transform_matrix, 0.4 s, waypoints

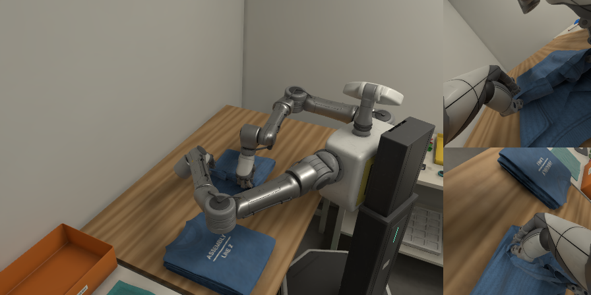R 368 269 68, 15 -37 -92, -34 85 -40, 0, tips 18 47 133, 24 61 135, 6 60 134, -11 56 131. L 548 347 68, 18 -40 -90, -39 81 -44, 3, tips 18 -45 132, 25 -63 135, 7 -63 135, -11 -58 132. Base. Camera -542 1205 1073, 64 -55 -54, -65 -76 -1
right matrix: -0.930 -0.336 0.147 0.368 -0.367 0.853 -0.372 0.269 0.000 -0.400 -0.917 0.068; gripper: 0.000; thumb: 0.018 0.047 0.133; index: 0.024 0.061 0.135; middle: 0.006 0.060 0.134; ring: -0.011 0.056 0.131
left matrix: -0.905 -0.385 0.182 0.548 -0.426 0.812 -0.399 0.347 0.006 -0.439 -0.899 0.068; gripper: 0.003; thumb: 0.018 -0.045 0.132; index: 0.025 -0.063 0.135; middle: 0.007 -0.063 0.135; ring: -0.011 -0.058 0.132
base: 0.000 0.000 0.000

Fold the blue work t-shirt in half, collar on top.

right matrix: -0.930 -0.344 0.127 0.363 -0.367 0.876 -0.313 0.284 -0.003 -0.338 -0.941 0.052; thumb: 0.019 0.064 0.126; index: 0.022 0.049 0.131; middle: 0.006 0.056 0.132; ring: -0.011 0.057 0.131
left matrix: -0.905 -0.385 0.179 0.543 -0.425 0.818 -0.387 0.362 0.003 -0.427 -0.904 0.052; gripper: 0.000; thumb: 0.019 -0.058 0.127; index: 0.023 -0.051 0.131; middle: 0.007 -0.057 0.132; ring: -0.011 -0.059 0.132
